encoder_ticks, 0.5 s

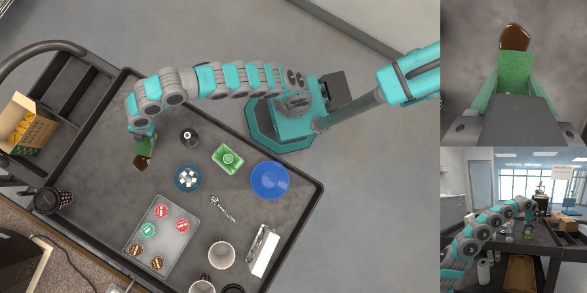R joints 2 14 -1 8 17 31 -60, 724 86 739, 23 27 -94, 88 -47 8, 52. Torso joints 212. Camera 480 274 1773, -3 -10 -99, -97 23 1
2075,2202,2034,2142,2247,2399,1362,52,212

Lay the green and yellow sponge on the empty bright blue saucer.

2042,2216,2009,2122,2256,2401,1463,51,212
